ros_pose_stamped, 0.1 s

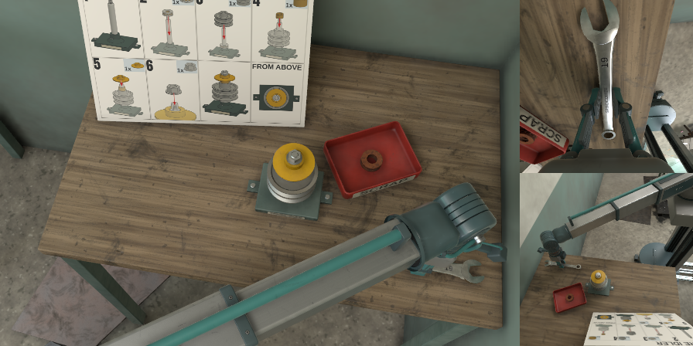R 784 533 23, 0 -1 -100, -3 -100 1, 19. Base. Camera 548 203 1008, -7 42 -91, 99 17 0
pose: {position: {x: 0.7845, y: 0.5326, z: 0.0233}, orientation: {x: 1.000, y: -0.016, z: -0.002, w: 0.004}}
gripper: {position: 0.0192}
base: {forward: 0.0000, left: 0.0000, turn_left: 0.000}

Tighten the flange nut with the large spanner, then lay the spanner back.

pose: {position: {x: 0.7844, y: 0.5335, z: 0.0199}, orientation: {x: 1.000, y: -0.015, z: -0.002, w: 0.004}}
gripper: {position: 0.0097}
base: {forward: -0.0001, left: 0.0000, turn_left: 0.000}
